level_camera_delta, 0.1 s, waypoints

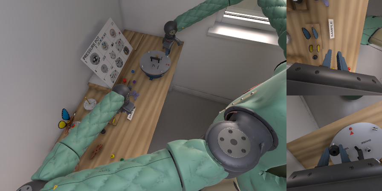R 145 924 905, 0 100 0, -49 0 -87, 30. L -135 893 416, 0 100 0, 82 0 -57, 18. Base. Camera 1073, -4 86 50, 100 4 0

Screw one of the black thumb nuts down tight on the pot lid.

R499510501500500500470 L499500500500500500500 B500500500
